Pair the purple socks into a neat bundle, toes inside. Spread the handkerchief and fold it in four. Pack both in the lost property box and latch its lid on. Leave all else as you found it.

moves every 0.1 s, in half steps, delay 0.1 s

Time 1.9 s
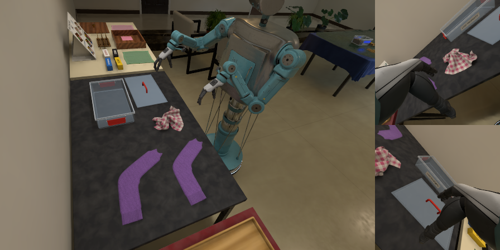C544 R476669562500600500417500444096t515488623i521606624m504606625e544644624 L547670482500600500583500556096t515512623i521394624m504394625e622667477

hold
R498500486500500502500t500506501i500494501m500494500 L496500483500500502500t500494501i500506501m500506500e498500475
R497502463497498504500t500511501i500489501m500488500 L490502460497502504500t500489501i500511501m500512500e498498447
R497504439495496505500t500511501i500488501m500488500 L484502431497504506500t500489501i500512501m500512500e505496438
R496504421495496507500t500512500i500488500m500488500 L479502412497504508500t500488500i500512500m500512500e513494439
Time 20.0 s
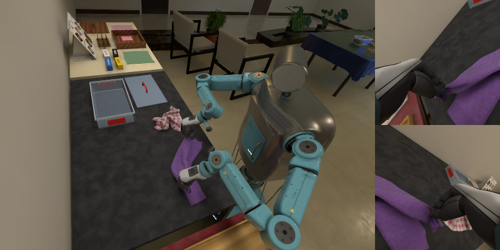C544 R523694427500600500402500522000t516539626i521547624m508550627e539650494 L522694352500600500598500517000t515464625i522453625m506450626e587653295

R533534499e497492493 L533534499
R531534498e497492492 L530536500
R526534500e495492491 L527536498
R524534500e495490491 L525534496
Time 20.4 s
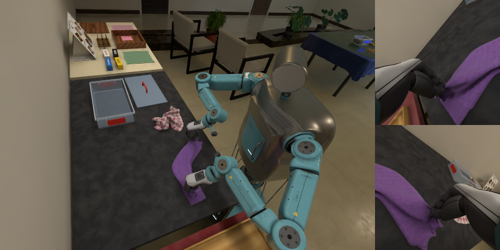C544 R529700427500600500402500522000t516539626i521547624m508550627e538648492 L528701352500600500598500517000t515464625i522453625m506450626e592655293

R522532501e495490491 L523532497
R520526503e499498494 L519526497
R516522504e500508498 L515524496
R510516503 L510516498
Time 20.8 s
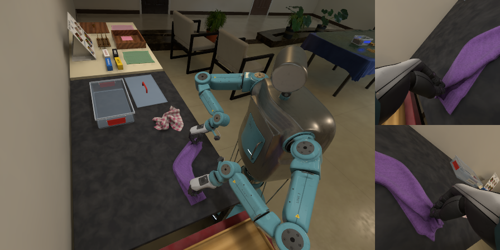C544 R534707427500600500402500522000t516539626i521547624m508550627e538648491 L533707351500600500598500517000t515464625i522453625m506450626e595656292

R506510503 L504510499
R502504500
hold
L500500500
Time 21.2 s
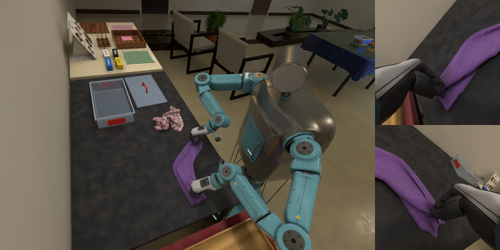C544 R534709428501600500402501522000t516539626i521547624m508550627e538649491 L533709351500600500598500517000t515464625i522453625m506450626e596657292

hold
Rt501526488i498490495m497490494 Lt503474489i497512494m499506496
Rt500507496i500506500m496503498 L500498500500498500500t501491496i499493501m498493499
R500498500t499484499i501524502m497519499 Lt501512499i499477502m499483500
Rt499477500i501527502m498523500 L500498500t501521500i499473501m500480500
R500496500t499476500i501524500m499518499 L500498500t500524501i499478499m500482500
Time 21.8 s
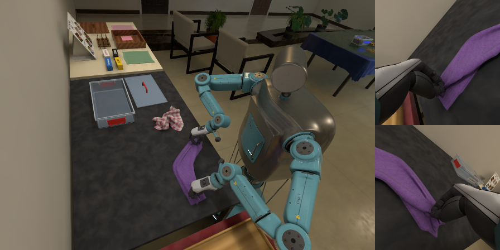C544 R534708428501600500402501522011t516535624i521561626m505560625e538649491 L533708351500600500598500518012t515466624i522440626m504439625e595657292

Ri500511499m499512499 L500498500500498500500t500513500i499488499m500487500
R500494500t500496500m500506500 L500494500t500504500m500493500
R500488500e496482499 L500486500500502500500
R500476500e492466497 L500474500
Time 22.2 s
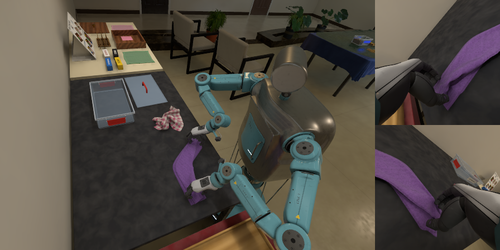C544 R534707428501600500402501522046t515516624i521577625m504576625e538647491 L533707351500600500598500519046t515484624i521423625m504423625e595656292

R500460500e490450497 L500460500
R498452500500498500500e490440497 L498452498
R496448497500492500500e493438503 L495448493500502500500
R496454497500484500500e500454512 L490452488500504502500
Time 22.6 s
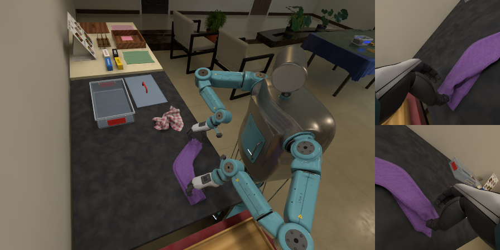C544 R534699428500600500402500520045t515517625i521577625m504577626e536635490 L533699351500600500598500518046t515484625i521423625m504423625e594652291

R492466497500476500500e505468523 L484462484499504504500
R490478497500470500500 L481474479499504504500
R489486494500466500500 L477482474499504504500
R489490494500464500500 L474482474499506504500
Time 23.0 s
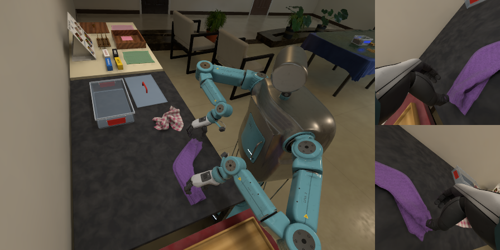C544 R532692426500600501400500499045t515517625i521577625m504577626e537630496 L529691346497600500599503514046t515484625i521423625m504423625e596648289

R489490494498462500500e512498540 L474484472499506504500
R489490494498462500500 L476486472499506504500
R489492494500462500500 L476486472499506506500
R489490494500462500500 L476484472499506506500
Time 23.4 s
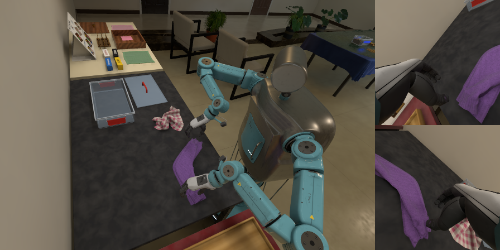C544 R530690425500600500404500471045t515517625i521577625m504577626e540629504 L523688340494600500599506510046t515484625i521423625m504423625e599646287

R489490494500462500500 L476484474499506504500e511482492
R489490494498462500500 L476484474501506504500
R489492494498462500500 L476484474501506506500
R489492494500462500500 L476486472499506506500
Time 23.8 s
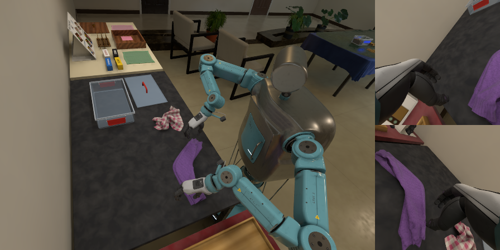C544 R528688424500600500414500448045t515517625i521577625m504577626e543627510 L519685335491600500599509506046t515484625i521423625m504423625e601643286

R489490494500462500500 L474484472499506504500
R488490496500462500500e510484516 L474484472499506504500
R489492494500462500500e508484513 L476484474499506506500
R489492494500462500500e506486511 L476486474499506506500
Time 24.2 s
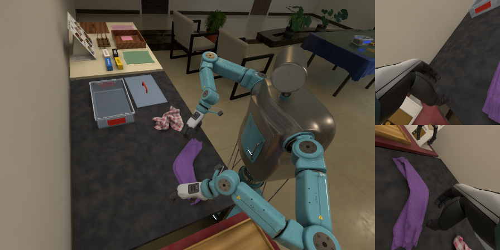C544 R525686423500600500432500426045t515517625i521577625m504577626e545624514 L513681329488599500599512501046t515484625i521423625m504423625e602642285

R489490494500462500500 L476484472499506506500
R489492494500462500500 L476486472499506504500
R489490494500460500500 L476484472501506504500
R489492494500462500500 L476484474501506504500
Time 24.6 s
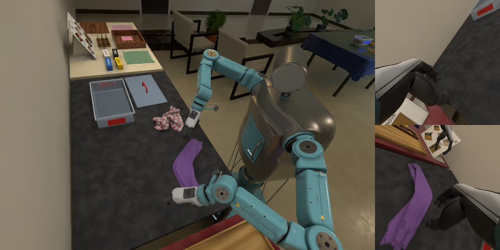C544 R523684422500600500455500411045t515517625i521577625m504577626e545623514 L508678324484599501599516497046t515484625i521423625m504423625e602641285

R489492494500464500500 L476486474499504506500
R491492495500466500500 L479488479499504506500
R492492497500472500500 L483490481499504504500
R494496497500482500500 L488492488
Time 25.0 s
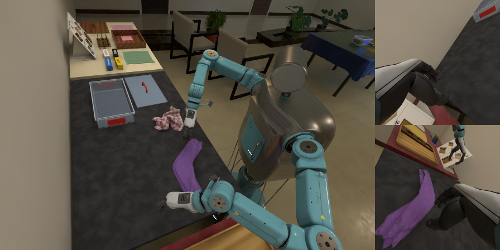C544 R521682420500600500481500402045t515517625i521577625m504577626e544624513 L503675318481598502598520493046t515484625i521423625m504423625e602640285

R498498500500492500500
R500500500
hold
hold
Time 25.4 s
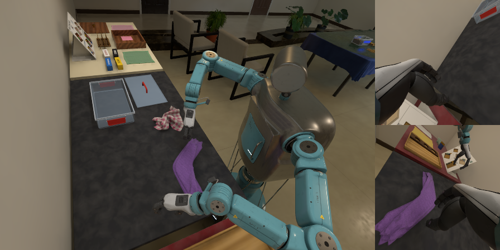C544 R520682420500600500485500401045t515517625i521577625m504577626e544624512 L502674317480598501598520492046t515484625i521423625m504423625e601640286

R497518481 L500500498
R496534461500498500500e481510463
R492548444e474516444
R489556436e473524435
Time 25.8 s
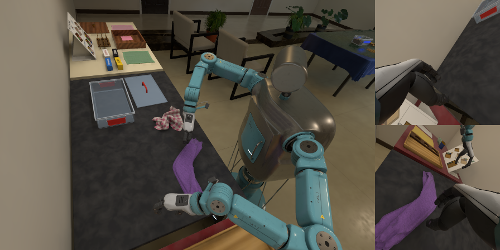C544 R519690411501600500486500401045t515517625i521577625m504577626e541626505 L502674317480598501598520492046t515484625i521423625m504423625e601640286

R490566434e474534429
R491566436
R493564450
R495560467
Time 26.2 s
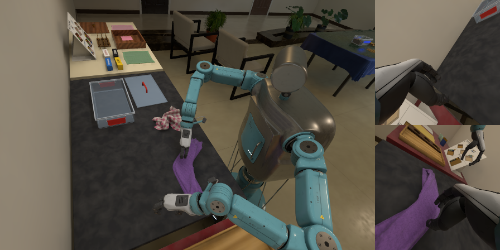C544 R518703399501600500486500401045t515517625i521577625m504577626e536634491 L502674317480598501598520492046t515484625i521423625m504423625e601640286

R496550483
R499540494
R500528500
R500518500
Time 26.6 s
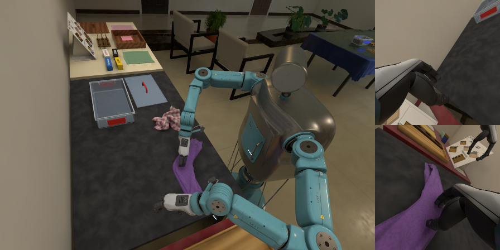C544 R517711398500600500486500401045t515517625i521577625m504577625e536640488 L502674317480598501598520492046t515484625i521423625m504423625e601640286

R500510500
Rt500500499
hold
Rm499501500
Rt501501500i501501501m499502500
Rt500505500i500496500m500496500
hold
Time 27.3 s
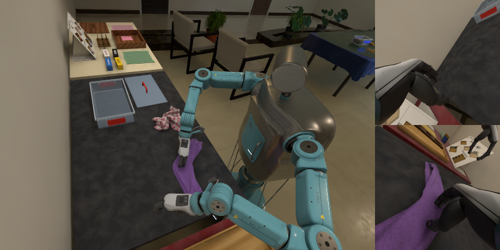C544 R517711398500600499486499401046t515516624i521576625m504576625e536640488 L502674317480598501598520492046t515484625i521423625m504423625e601640286

Ri500495500
R502506502t500504500i500496500m500496500
Rt500504500i500496500m500496500
Ri500496500
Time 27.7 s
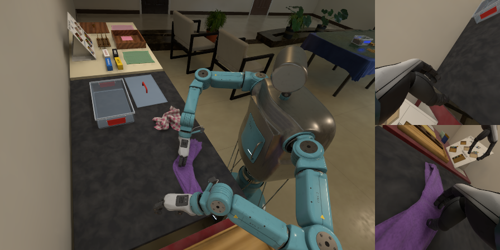C544 R517711397500600499486499401036t515520624i521571625m504571625e536640488 L502674317480598501598520492046t515484625i521423625m504423625e601640286

Rt500504500i500496500m500496500
Rt500504500i500496500
R500508502t500504500i500496500m500496501
Rt501505500i500496500m500496501
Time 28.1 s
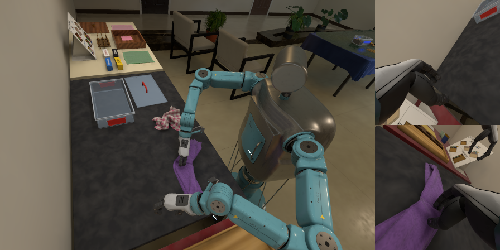C544 R517711397500600499486499401030t515522624i521567625m504567625e536640488 L502674317480598501598520492046t515484625i521423625m504423625e601640286

Ri500496500m500496500
Rt500505500i500495500m500495500
R501506504t500505500i500495500m500495500
Rt500505500i500495500
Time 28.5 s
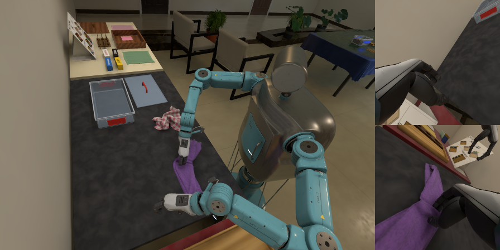C544 R517711397500600499486499401021t515526624i521562625m504562625e536640488 L502674317480598501598520492046t515484625i521423625m504423625e601640286

R500508502t500505500i500495500m500496500
Rt500505500i500495500m500496500
Rt500506500i500495500m500496500
Rt500506500i500494500m500496500
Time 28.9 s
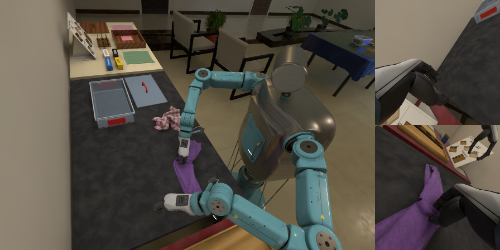C544 R517711397500600499486499401012t515530625i521557626m504557625e536640488 L502674317480598501598520492046t515484625i521423625m504423625e601640286

Rt500507500i500494500m500496501
Rt500507499i500493499m500495500
R501508504t500503499i500493498m500495500
Rm500494499
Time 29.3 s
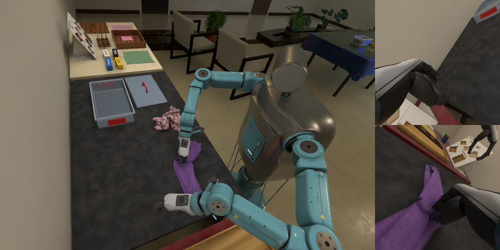C544 R517711397500600499486499401005t515533626i521552626m504553626e536640488 L502674317480598501598520492046t515484625i521423625m504423625e601640286

R502506502t501506499i500497499m500498499
Rt502518495i499490496m500496497
R501508504t503529490i498483493m500493496
Rt504536484i497478489m501490494
hold
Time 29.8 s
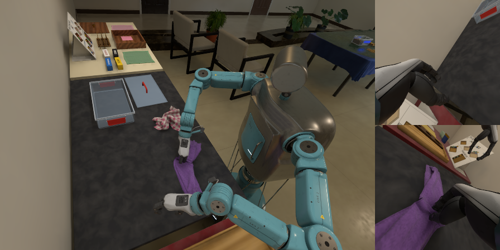C544 R517711398500600500485499401003t515533625i522550626m504551625e536640488 L502674317480598501598520492046t515484625i521423625m504423625e601640286

Rt504536484i497478489m501489494
hold
hold
R502490500502500502500
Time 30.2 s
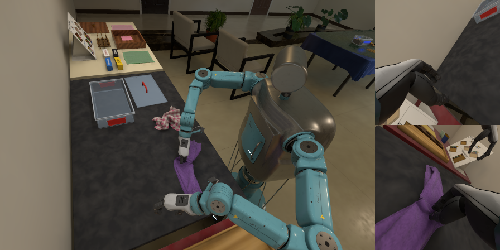C544 R517711398500600500485500401002t515534625i521550626m507551625e536640488 L502674317480598501598520492046t515484625i521423625m504423625e601640286

R504476501
R506460501499500504500
R508446501499500508500
R510436499501500508500
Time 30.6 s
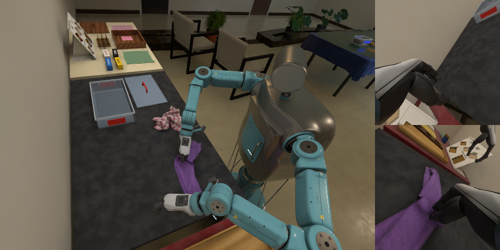C544 R518705398497600500486500401002t515534625i521550626m507551625e536635490 L502674317480598501598520492046t515484625i521423625m504423625e601640286

R511432496501500508500e500450502
R513428492501500510500
R518422488500500512500
R520418487500500512500
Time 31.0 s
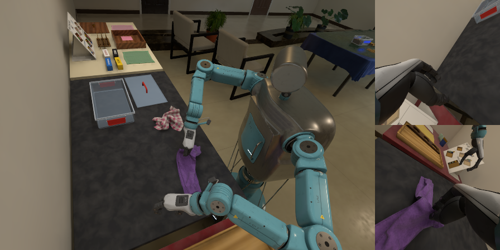C544 R520690397490599500486499401002t515534625i521550626m507551625e536625491 L502674317480598501598520492046t515484625i521423625m504423625e601640286

R520416485502500512500
R521416483502500512500
R521416481500498514500e510442487
R521418483500498514500e512444488
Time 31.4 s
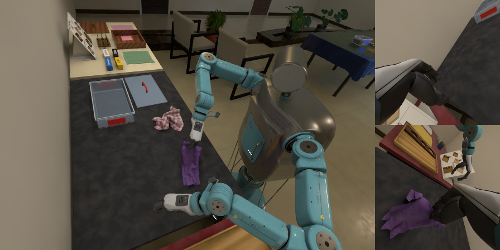C544 R525672394480598501486498401002t515534625i521550626m507551625e538613489 L502674317480598501598520492046t515484625i521423625m504423625e601641286

R520422485500500512500e512448488
R518434488501500508500e514454488
R514452490501500506500e509470493
R505472495499500504500e505486495
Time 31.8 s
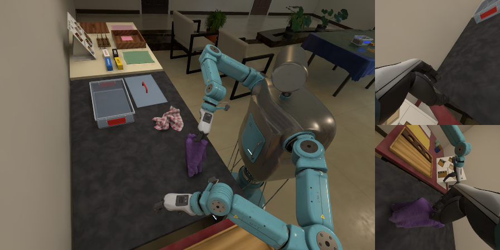C544 R528657391472596501487497401002t515534625i521550626m507551625e540604486 L502675317480598501598520492046t515484625i521423625m504423625e601641286

R502490498
hold
hold
hold
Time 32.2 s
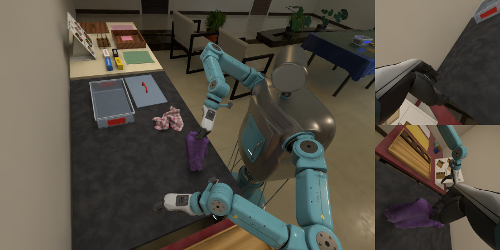C544 R529654390471596501486497401002t515534625i521550626m507551625e541603486 L502674317480598501598520492046t515484625i521423625m504423625e601640286

hold
hold
hold
R498508490
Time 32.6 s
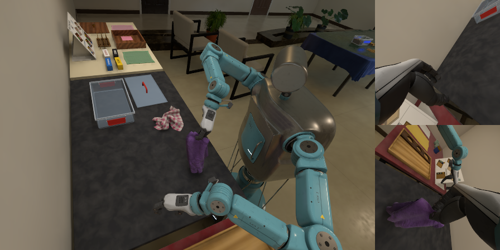C544 R529654390471596501487497401002t515534625i521550626m507551625e541603486 L502674317480598501598520492046t515484625i521423625m504423625e601640286

R495518479
R494526471500500502500
R493532467
R493536463
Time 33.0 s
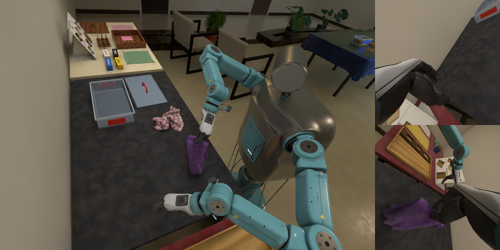C544 R528658386470596501487497401002t515534625i521550626m507551625e539606480 L502674317480598501598520492046t515484625i521423625m504423625e601640286

R494538461
R494540461
R495542463e496520461
R495542465e498518461
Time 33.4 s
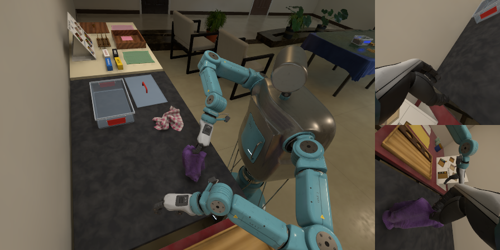C544 R527667377470596501486497401002t515534625i521550626m507551625e538611472 L502674317480598501598520492046t515484625i521423625m504423625e601640286

R495542467
R494544469
R496544469498502500500
R498544473496502501500
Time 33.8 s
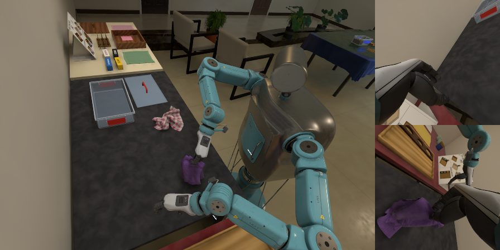C544 R525676370470596501486497401002t515534625i521550626m507551625e537617464 L502674317480598501598520492046t515484625i521423625m504423625e601640286

R499546482492500503500
R500546498483500504500
R504542513477500503500
R508538527471500504500
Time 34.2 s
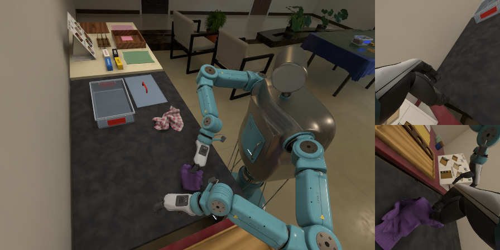C544 R525686367469595493486488402002t515534625i521550626m507551625e536627467 L502674317480598501598520492046t515484625i521423625m504423625e601640286

R511536538467498505500
R514534544465498505500
R513532548467500505500e519596590
R511532548471500506500
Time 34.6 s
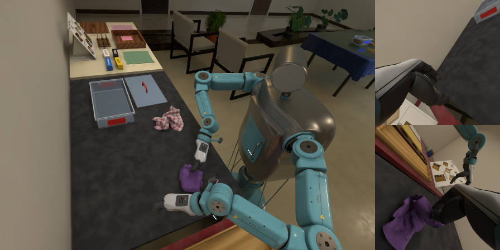C544 R528694376466589468487462408002t515534625i521550626m507552625e537646485 L502674317480598502598520492046t515484625i521423625m504423625e601640286

R511532548473500506500
R509532546475500504500
R508532544479500503500
R509528538483500504500
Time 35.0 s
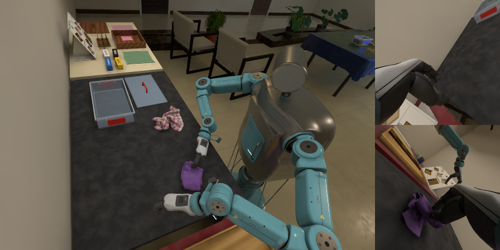C544 R530700385464581453488446417001t514535625i521550626m507552626e546664500 L502674317480598502598520492046t515484625i521423625m504423625e601640286

R506522529485500504500
R504512517
hold
hold
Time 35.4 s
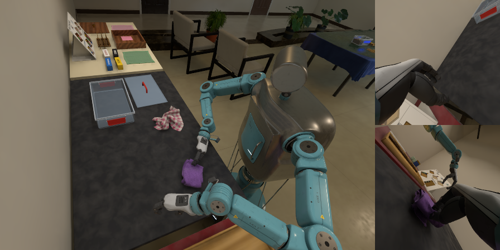C544 R531703389462577448489441420001t514535625i521550626m507552626e552670506 L502674317480598501598520492046t515484625i521423625m504423625e601640286

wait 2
Rt504531487i498481491m498490495 Lt500493500i500505500m500505500
Rt502515494i500496497m497500498
Rt501497499i500514501m497512500 Lt500494500i500505500m500505500
R500498500t501490500i500519501m498516500 Lt500497500i500504500m500505500
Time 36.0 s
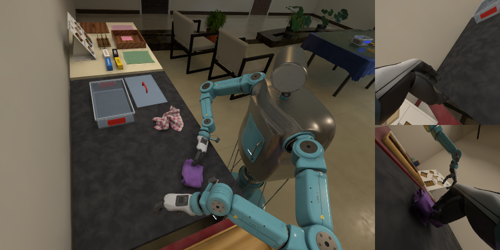C544 R531703389462577448489441420003t514535625i522552626m506554626e552670506 L502674317480598501598520492036t515478625i521427625m504427625e601640286

Rt501486500i499518499m499516500 L500500500500498500500t500494499i500504500m500502500
R500498500t500490500i500510499m499509500 Lt500499500i500502500m500501500
R500498500t500496500i500503499m500503500 L500500500500500500500t500494499i500504499m500502500
R500496502t499500500i500499500m500499500 L500500500500502500500t500502500i501500500m500501500
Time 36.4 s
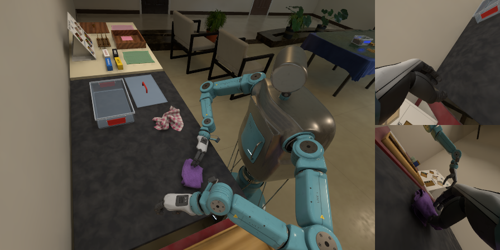C544 R531702389463577448489441420032t515523624i521571625m504570626e552670506 L502674317480598501598520493028t515474624i521431625m504430625e601640286

R501490506t500501500
R502482512 L500500500500502500500
R503470519500504498500 Li500499500
R502460525501508496500
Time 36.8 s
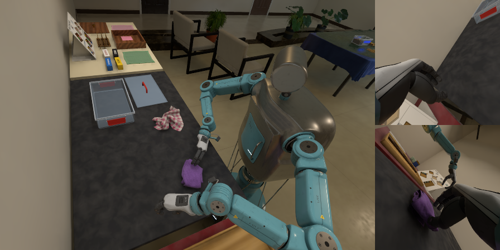C544 R531699391462577448489441420030t515524624i521569625m504569625e552667508 L502674317480598502598520492029t515476624i522431625m504431625e601640286

R504452527501514492500e491464521
R504448527501520490500
R502444529504526486500 L502500502
R500444530504532484500 L501500506500498500500
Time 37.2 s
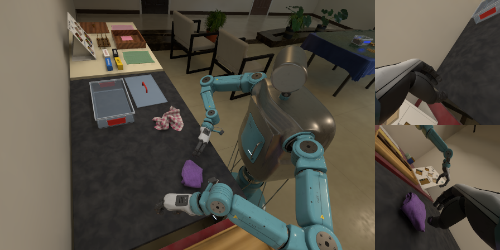C544 R532689397461580454476443422030t515524624i521569625m504569625e550660512 L502674317480598502598520492030t515476624i521431625m504431625e601640286

R493454535504534484500 L504500517
R486464542504534484500 L506500529500496500500
R475474549504534484500 L510500542500494500500
R466484554505534482500e499472518 L513500550500494498500
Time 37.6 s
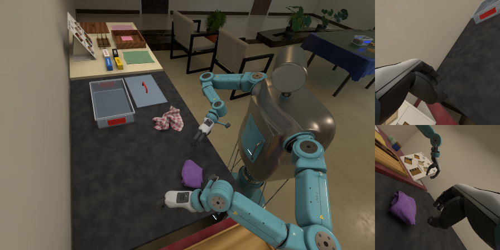C544 R530680406461586466451449429030t515524624i521569625m504569625e549656513 L503674322480598501598520494030t515476624i521430625m504431625e600641286

R459490557505534482500e501472520 L512500558500494498500
R459492559504534484500e503476521 L513500561500494498500
R459492559504534484500e503478519 L513502561500492498500
R459492559504534484500 L513500561500492498500
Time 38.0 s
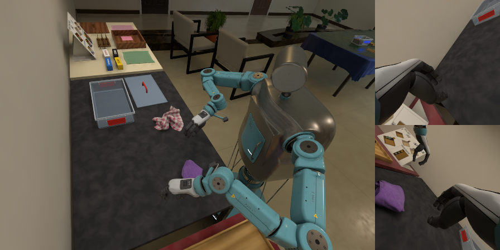C544 R520678420466592479426460445030t515524624i521569625m504569625e549650517 L506675335482598500598518500030t515476624i521430625m504431625e595643288

R459490559504534484500 L513500561499494496500
R457492558505534482500 L513500561499494496500
R457492558505532482500 L513500561500492498500
R457492558504532484500 L514500559500492498500
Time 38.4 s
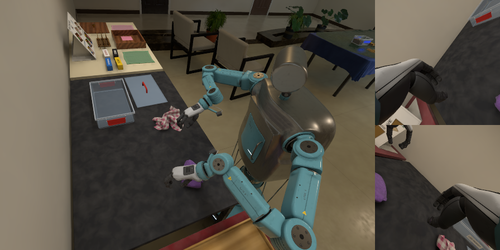C544 R513677431473596488412471462030t515524624i521569625m504569625e550646520 L508675347483599499599517504030t515476624i521430625m504431625e586646293

R459492557504532484500e501478508 L514500559500494498500
R462492553504532486500e499478506 L512500554500494498500
R467494546504526488500 L511500546500494498500
R475496535503520490500 L509502536
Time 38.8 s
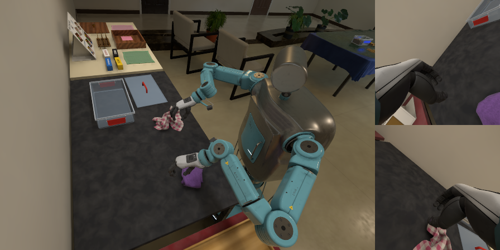C544 R505675443482598496403481482030t515524624i521569625m504569625e551643521 L511675359485599499598515509030t515476624i521430625m504431625e578648300

R487498520501512494500 L505500521500498500500
L501500508
hold
hold
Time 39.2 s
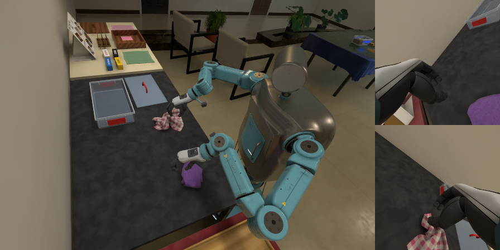C544 R502675447485599498402485489030t515524624i521569625m504569625e551642522 L512675362485599498598515511030t515476624i521430625m504431625e575648302

hold
B500494504
B500483510
B499470517
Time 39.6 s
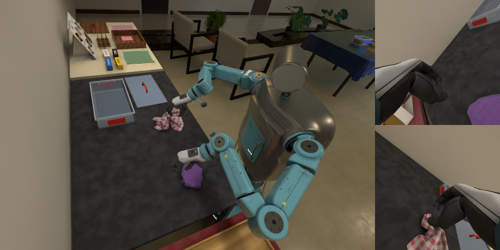C544 R501675448485599498402485487030t515524624i521569625m504569625e549642523 L513675364485599498598515513030t515476624i521430625m504431625e577648304

B499459524
B499450529
B500444533
B500440536
